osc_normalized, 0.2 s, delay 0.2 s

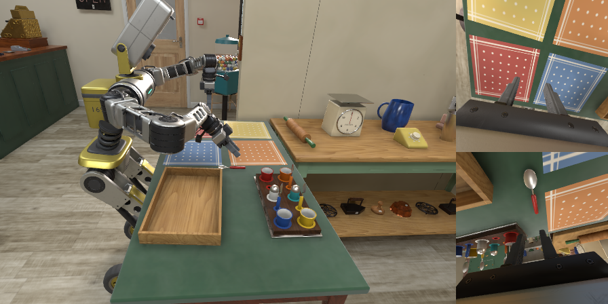R 463 -180 92, 67 -3 -74, 5 100 0, 31. L 360 171 172, 0 0 -100, 0 -100 0, 50. Base. Camera 335 -1041 543, 10 88 -46, 100 -8 4

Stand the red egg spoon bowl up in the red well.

[-0.012, 0.017, -0.103, 0.000, 0.000, 0.000, 0.44, 0.000, 0.000, 0.000, 0.000, 0.000, 0.000, 0.10, 0.000, 0.000, 0.000]
